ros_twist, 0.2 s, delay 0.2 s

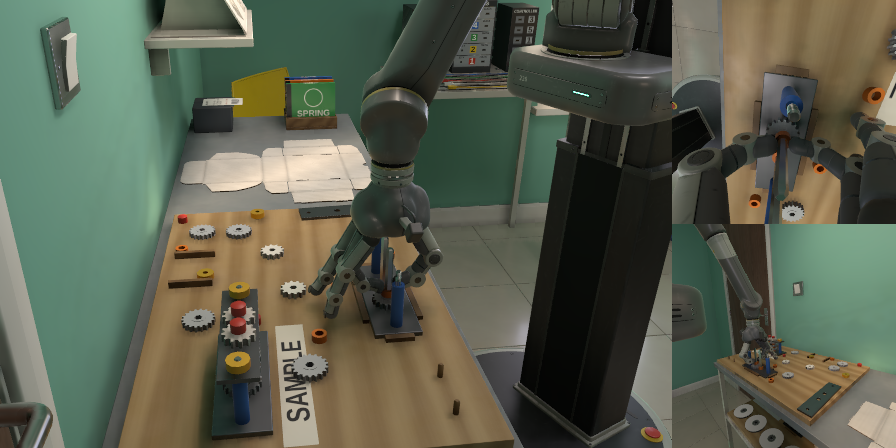R 525 86 53, -1 0 -100, 95 -31 -1, 13, tips 0 -20 158, 30 94 176, 0 16 160, -30 104 173. Base. Camera 1016 761 555, -46 -78 -43, -86 51 0

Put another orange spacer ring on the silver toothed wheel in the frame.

twist: {linear: {x: 0.000, y: 0.000, z: 0.000}, angular: {x: 0.00, y: 0.00, z: 0.00}}
gripper: {position: 0.000}
thumb: {thumb_x: 0.000, thumb_y: -0.008, thumb_z: 0.006}
index: {index_x: 0.000, index_y: 0.019, index_z: -0.007}
middle: {middle_x: 0.000, middle_y: 0.009, middle_z: 0.005}
ring: {ring_x: 0.000, ring_y: 0.008, ring_z: -0.005}
cmd_vel: {linear: {x: 0.000, y: 0.000}, angular: {z: 0.00}}
